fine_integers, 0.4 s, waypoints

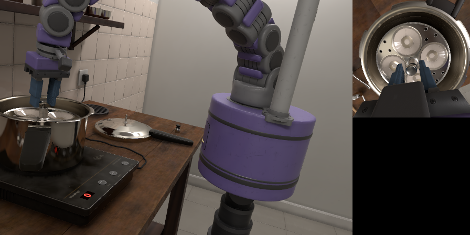R 586 328 227, 15 -7 -99, -43 -90 0, 35. Base. Camera 137 1018 450, 13 -96 -26, -97 -18 17
58625,32811,22666,30235,-6876,2450,3512,0,0,0

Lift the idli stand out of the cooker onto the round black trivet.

58621,32936,22649,29189,-6634,6137,3512,-6,43,0
